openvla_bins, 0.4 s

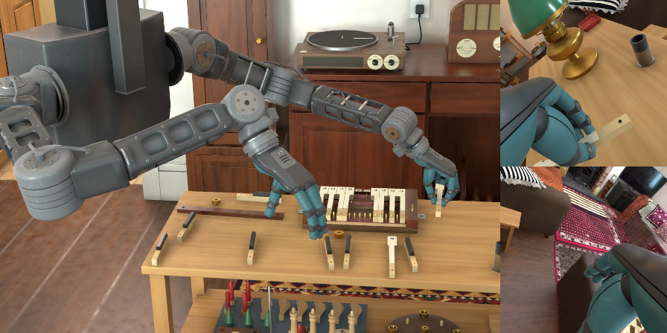R 81 95 1496, 4 92 39, 76 23 -60, 96, tips 15 -12 123, 21 106 124, 4 106 125, -13 107 122. L 482 85 2124, 6 92 39, -98 -3 22, 8, tips 15 -35 125, 24 -57 126, 6 -58 125, -10 -41 58. Base. Camera 1019, -4 -92 -39

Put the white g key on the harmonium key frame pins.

128 128 128 128 128 128 255 128 128 128 128 128 128 128 128 128 128 128 128 67 119 155 127 124 124 0 128 128 128 128 128 128 128 128 128 128 127 127 128 128 128
